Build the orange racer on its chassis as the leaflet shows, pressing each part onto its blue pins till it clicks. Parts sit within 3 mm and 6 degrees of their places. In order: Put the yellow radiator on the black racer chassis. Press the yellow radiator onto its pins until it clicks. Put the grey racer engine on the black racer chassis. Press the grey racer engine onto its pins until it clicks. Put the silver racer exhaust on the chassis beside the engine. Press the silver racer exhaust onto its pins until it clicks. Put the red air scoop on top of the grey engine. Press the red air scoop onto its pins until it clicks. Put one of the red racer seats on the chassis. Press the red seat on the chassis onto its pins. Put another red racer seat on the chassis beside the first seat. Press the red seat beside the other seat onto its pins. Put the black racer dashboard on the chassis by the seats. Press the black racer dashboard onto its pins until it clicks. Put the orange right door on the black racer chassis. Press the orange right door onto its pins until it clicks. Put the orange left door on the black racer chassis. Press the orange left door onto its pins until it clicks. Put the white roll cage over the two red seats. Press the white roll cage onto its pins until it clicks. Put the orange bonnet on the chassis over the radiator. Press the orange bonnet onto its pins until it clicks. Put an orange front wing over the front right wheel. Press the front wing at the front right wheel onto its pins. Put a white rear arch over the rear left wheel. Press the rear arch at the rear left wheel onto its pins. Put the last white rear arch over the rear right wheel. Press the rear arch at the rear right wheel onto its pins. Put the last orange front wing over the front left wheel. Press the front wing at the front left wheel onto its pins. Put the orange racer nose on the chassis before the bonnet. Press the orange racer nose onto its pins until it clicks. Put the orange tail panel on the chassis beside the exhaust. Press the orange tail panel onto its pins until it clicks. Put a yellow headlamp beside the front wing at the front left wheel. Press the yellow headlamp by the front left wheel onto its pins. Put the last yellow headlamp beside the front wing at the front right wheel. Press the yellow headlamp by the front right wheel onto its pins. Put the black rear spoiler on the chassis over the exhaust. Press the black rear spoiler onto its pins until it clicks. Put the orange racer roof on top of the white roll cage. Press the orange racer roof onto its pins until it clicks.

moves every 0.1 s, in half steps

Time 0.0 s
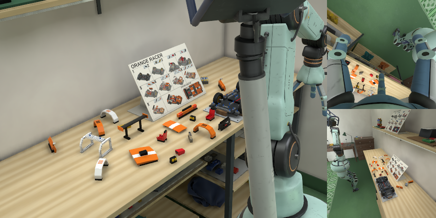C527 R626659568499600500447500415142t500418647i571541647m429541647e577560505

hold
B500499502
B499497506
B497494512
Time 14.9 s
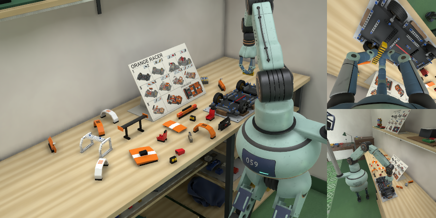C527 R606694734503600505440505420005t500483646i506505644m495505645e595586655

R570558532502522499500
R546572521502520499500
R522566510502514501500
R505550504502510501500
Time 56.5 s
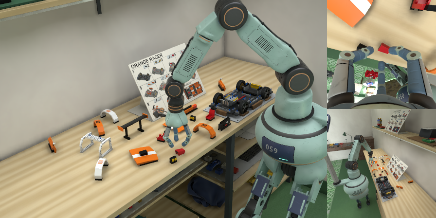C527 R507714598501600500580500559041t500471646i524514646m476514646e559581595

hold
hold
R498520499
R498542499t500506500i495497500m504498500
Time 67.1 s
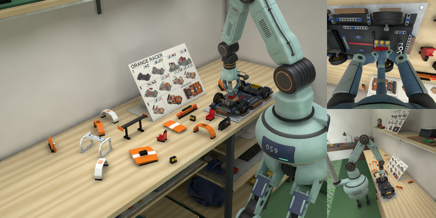C527 R577706696511599513405514472000t500493646i506502646m495502646e586570644

Rt500535471i460478454m540478453
R504532501t500534472
Rt500533473i460478456m539477455
R504532501
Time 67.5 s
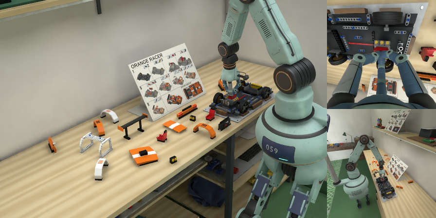C527 R577706696511599513405514472000t500494645i505502645m496502645e586570644

hold
R504534501
hold
hold
R501498502t500530477i463480462m537479461
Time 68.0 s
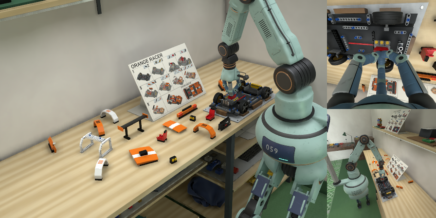C527 R577706696511599513405514472000t500494645i505502645m496502645e586570644

R502492499497500497500t500517489i477488481m523487481
R494476490498502499500t500500499i497499497m502499497
R479460478499506502500t500492502i507505501m492504501
R455470461500512506500t500482501i516510501m483510501
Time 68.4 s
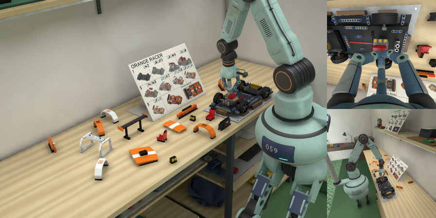C527 R575701693511599511405514474001t500491646i507503646m493504646e587568639

R430494444500518508500m485509501
R415504431500520508500
R410506426499522510500
R411506422499524512500
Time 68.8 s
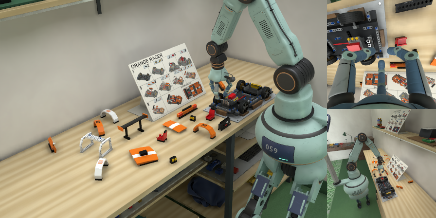C527 R558701679507599511401508488033t500475646i521512647m479512647e582567630

R409506423499524512500
R408506425497522512500
R407506423497524512500
R407506423497524512500
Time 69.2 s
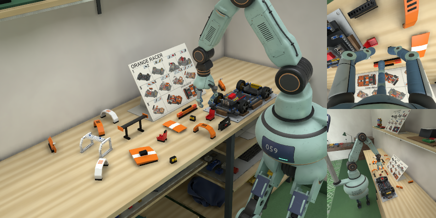C527 R538702662501600509400500506034t500475646i522512647m478513647e575569622

R407506423496524514500
R409506423496524514500
R407506423495524511500
R407506423495522511500
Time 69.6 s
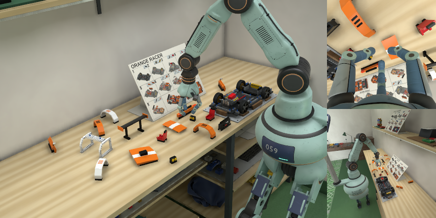C527 R518703645495600508403493524034t500475646i522512647m478513647e569572614

R408506425495522511500
R412506428495522511500
R420508435495520511500
R441518451496514507500
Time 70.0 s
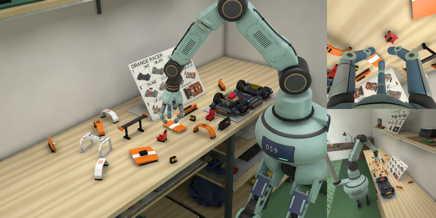C527 R499705629489599506409487540034t500475646i522512647m478513647e562578608

R466526472496508505500
R484520489499504504500
hold
hold
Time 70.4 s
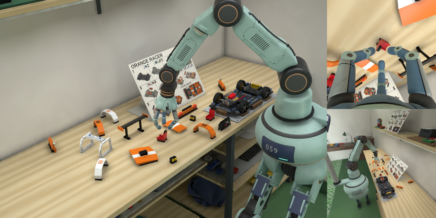C527 R494709626487599506411486544034t500475646i522512647m478513647e558581607

hold
R499520498500506500500
R497542497501510502500t500504500i495498500m504497500
R496550499501508502500
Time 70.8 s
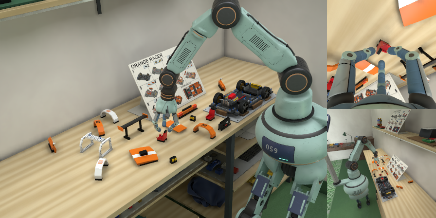C527 R494713625487599507413485547033t500476646i521512647m479512647e556583607

R500546500t500504500i495497500m505497500
R502528501t500504500i495497500m505497500
Rt500504500i495497500m505498500
Rt500504500i495497500m505497500
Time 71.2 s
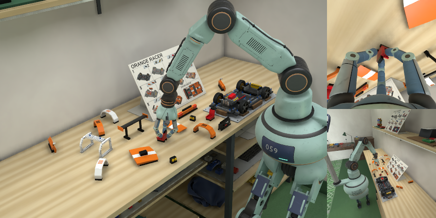C527 R494720625486599507414484549020t500481646i515509647m485509647e552587607

Rt500504501i495497500m505497500
Rt500504500i495497499m505497499
Rt500505500i495497500m505497500
Rt500501500i495497500m505497500
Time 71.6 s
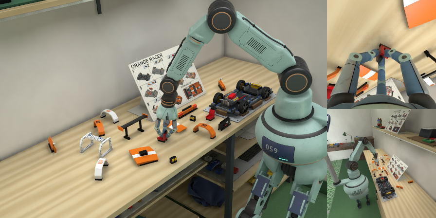C527 R494720625486599507414484549010t500485647i510506647m490506647e552587607

Ri495497500m500500499
Rt500503499i498498499m502498499
Rt500512495i490493493m511493493
Rt500519490i481488485m520488486
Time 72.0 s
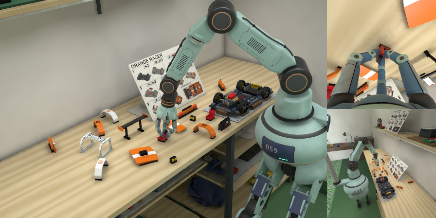C527 R494720625486599507414484549007t500485647i507505648m491505647e552587607

R500496500t500523486i475484479m525484480
R500480500i477484480m523485481
R500464500m522485482
R500458500
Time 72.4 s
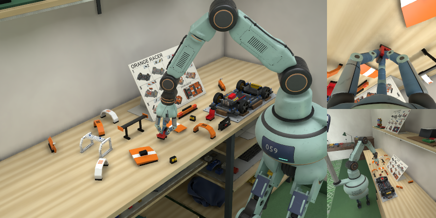C527 R494715625486599507414484548002t500488646i505505646m495505645e554585607

R500462500i476485480m523485481
R500476500
hold
hold
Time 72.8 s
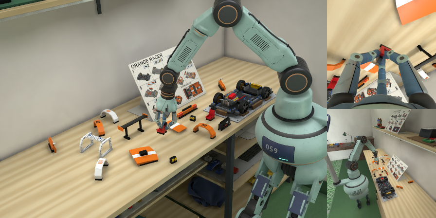C527 R494710625486599507414484549002t500488646i505505646m495505645e557582606

hold
R513496522498508499500
R529492547498520499500
R543488572496530499500
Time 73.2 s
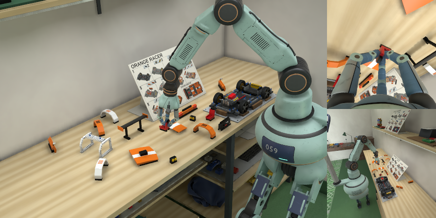C527 R498709632487599507419485557002t500488646i505505646m495505645e559580609

R550486584497534497500
R554484591497536497500
R556484592499538498500
R558486592499538498500
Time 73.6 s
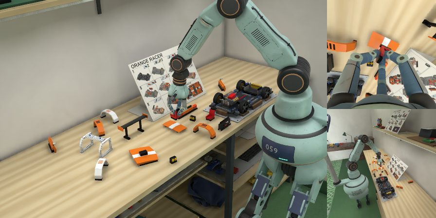C527 R510706652491599508438488578002t500488646i505505646m495505645e564577618

R556484592499538498500
R558484592499540498500
R559484589499540498500
R564484586499540496500
